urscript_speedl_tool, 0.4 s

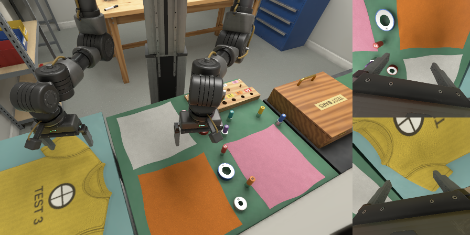R -330 528 325, 0 100 0, -99 0 -12, 110. L 76 501 330, 0 100 0, -99 0 -12, 110. Base. Camera 1406, 2 76 65, 100 -2 0

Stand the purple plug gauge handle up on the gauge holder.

speedl(in_tool([0.000, 0.000, 0.000, 0.00, 0.00, 0.00]), a=5) # right
rq_move(0) # right
speedl(in_tool([-0.049, -0.088, 0.004, 0.00, 0.18, 0.00]), a=5) # left
rq_move(84) # left
set_base([0.000, 0.000, 0.000])
